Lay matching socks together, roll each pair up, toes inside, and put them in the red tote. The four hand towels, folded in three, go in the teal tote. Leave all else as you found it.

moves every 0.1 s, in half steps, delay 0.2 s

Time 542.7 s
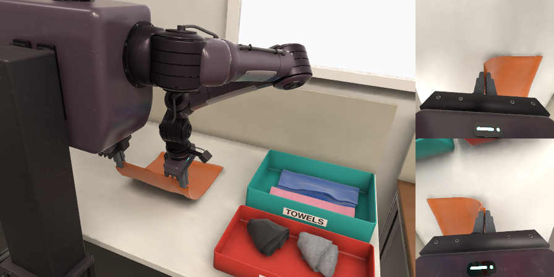C526 R488642456510597524459526412003e549544439 L435642480510597524541474588003e400535520

B461500500
B472500500
B488500500
hold
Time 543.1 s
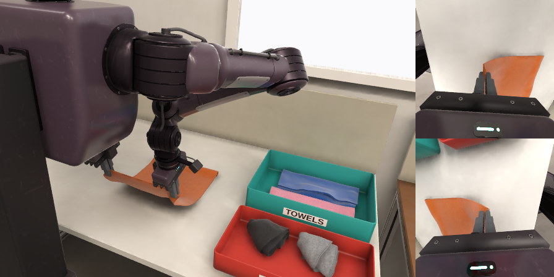C526 R481642440510596524459526412003e542544426 L428642465511596524541474588003e394536506

hold
hold
hold
hold
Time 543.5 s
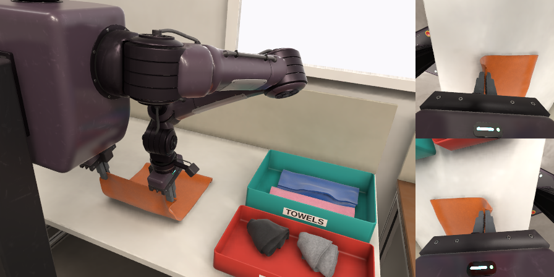C526 R480643440510597524459526412003e541544422 L427642464510597523541474588003e391535504

hold
hold
hold
hold
